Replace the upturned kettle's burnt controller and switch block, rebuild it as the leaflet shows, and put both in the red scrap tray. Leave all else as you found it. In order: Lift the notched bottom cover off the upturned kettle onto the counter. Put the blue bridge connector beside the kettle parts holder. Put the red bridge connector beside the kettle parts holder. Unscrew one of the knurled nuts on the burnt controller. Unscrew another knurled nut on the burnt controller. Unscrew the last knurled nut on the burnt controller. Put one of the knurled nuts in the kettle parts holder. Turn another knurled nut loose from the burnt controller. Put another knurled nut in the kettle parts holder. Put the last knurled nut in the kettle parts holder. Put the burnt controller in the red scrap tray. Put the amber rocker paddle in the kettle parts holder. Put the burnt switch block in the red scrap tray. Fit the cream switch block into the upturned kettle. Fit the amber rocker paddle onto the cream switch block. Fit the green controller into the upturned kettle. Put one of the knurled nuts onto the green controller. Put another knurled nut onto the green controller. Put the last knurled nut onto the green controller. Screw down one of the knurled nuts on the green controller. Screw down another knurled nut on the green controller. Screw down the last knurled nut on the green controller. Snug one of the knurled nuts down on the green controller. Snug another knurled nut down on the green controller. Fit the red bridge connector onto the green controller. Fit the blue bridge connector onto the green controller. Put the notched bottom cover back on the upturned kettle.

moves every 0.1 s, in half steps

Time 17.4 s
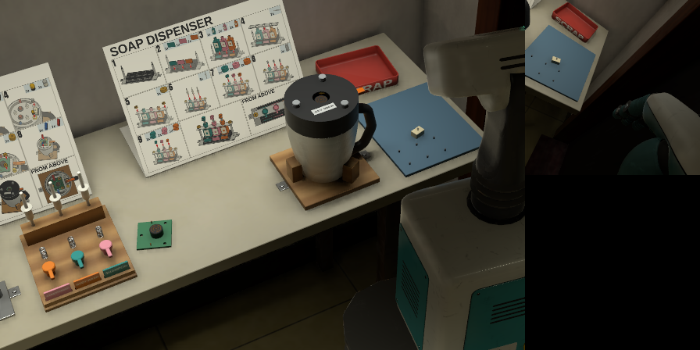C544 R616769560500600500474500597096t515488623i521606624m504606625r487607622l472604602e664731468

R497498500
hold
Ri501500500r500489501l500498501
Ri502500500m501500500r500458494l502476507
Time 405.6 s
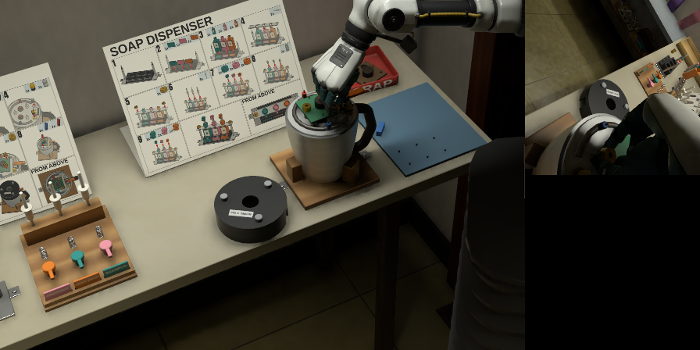C544 R509785592490599513427502432004t513534624i516560625m507544566r491541557l479540552e608743602

R497496494500590503500
R496496496500590503500m500501498r499501499l500501499
R496496496501590501500
R496496496500590500500t503511497i501490497m500501499l500501500
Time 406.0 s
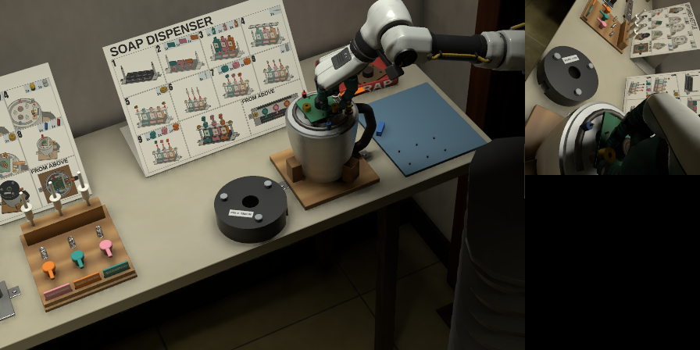C544 R509785592497599517402500480004t515534624i516560625m507545564r490542556l478541551e611757591

R499496496501562499500t501505499i501495499m500499500
R499494496501524499500t499500500i500501500m500499501r501499500l500499500
R501494499503478500500t500497500i500502500l500499500
R503492500503442500500
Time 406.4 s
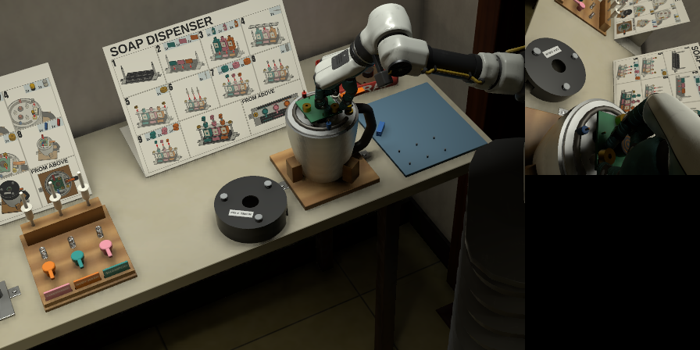C544 R509785592499598518400500495007t514531624i516563625m507544564r491541557l478541551e607766582

R503492500500422500500
R501494499499416499500
R501496499499414499500
R500498500500412500500
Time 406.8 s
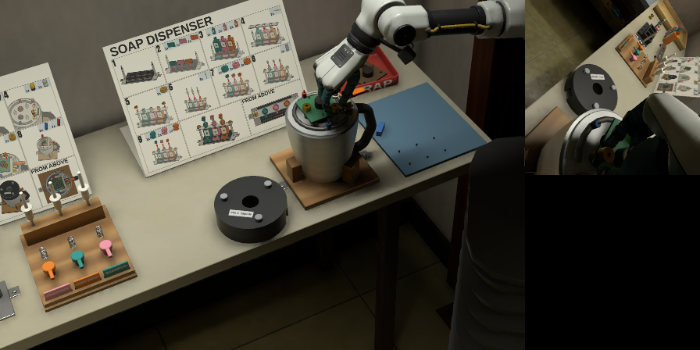C544 R510784592491598515420502440008t514531624i515564625m507544564r491541556l478541551e612745601

R500498500499410501500
R499496499497408500500i500499499
R499496499497404500500t501504500i499501500m499499510r499500510l501498508
R500500500499398501500t501503500i500497500r499500509
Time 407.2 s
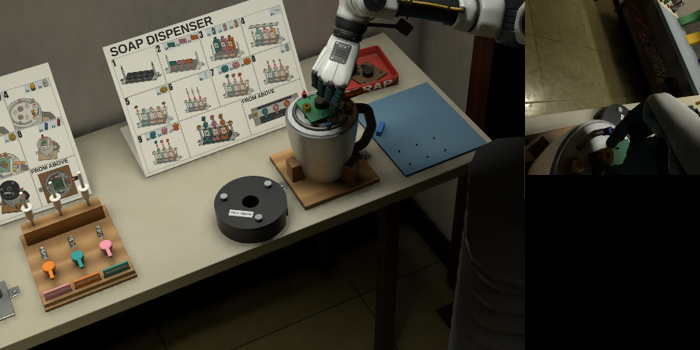C544 R509784592483598506472501404007t514532624i515564625m506543569r490540561l479539555e600747601

R500502500500394500500t502508498i501493498m500500505r499500505l501500505
R499500499499426499500t502512496i502487496m500500497r500501497l500501498
R499498496500474497500m500500497r500500497l501500497
R501498496501532499500m500500497r500500497l501500498
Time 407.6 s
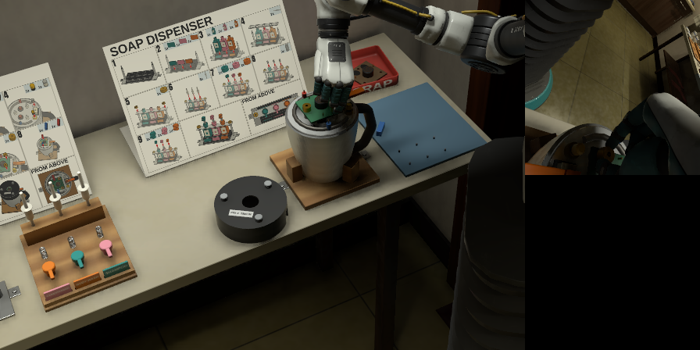C544 R509785592483598499509500400003t516534623i516561624m506543570r490541562l479539556e584753594

R503498494501578499500t499511497m500500497r500500497l501501498
R503498494500598500500l500501498
R500498494500598500500m500500497r500501497l500500498
R497498494500594500500m500500497r500501497l500500498
